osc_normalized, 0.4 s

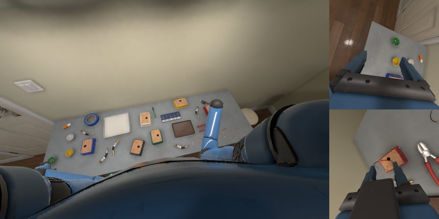R 479 -496 135, 35 -46 -82, -80 31 -51, 50. L 231 629 174, 19 54 -82, 95 9 29, 94. Base. Head -11 60. Camera 96 -13 910, 49 -10 -87, -19 -98 0

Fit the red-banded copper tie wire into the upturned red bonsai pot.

[0.120, 0.070, -0.034, -0.379, 0.501, 0.270, -0.06, 0.000, 0.000, 0.000, 0.000, 0.000, 0.000, -1.00, 0.000, 0.000, 0.000, 0.000, 0.000]
